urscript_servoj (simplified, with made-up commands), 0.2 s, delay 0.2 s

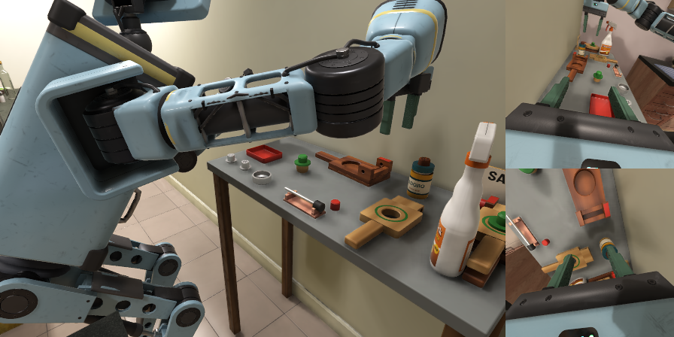R joints 135 42 -82 70 -88 106 118, 621 -334 165, 0 0 -100, 100 2 0, 61. L joints 64 3 4 110 79 -95 138, 530 86 130, 17 -97 -19, -99 -17 -1, 73. Torso joints 274. Base. Camera 61 -754 366, 40 82 -42, 89 -46 -4
right: servoj([2.3621, 0.7309, -1.4385, 1.2240, -1.5273, 1.8460, 2.0602])
right: rq_move(113)
left: servoj([1.1107, 0.0452, 0.0736, 1.9235, 1.3851, -1.6514, 2.4116])
left: rq_move(86)
set_torso([0.274])
set_base([0.000, 0.000, 0.0000])

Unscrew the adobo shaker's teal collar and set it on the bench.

right: servoj([2.2886, 0.6600, -1.4696, 0.9503, -1.5953, 1.7508, 1.9076])
right: rq_move(119)
set_base([0.000, 0.000, 0.0002])
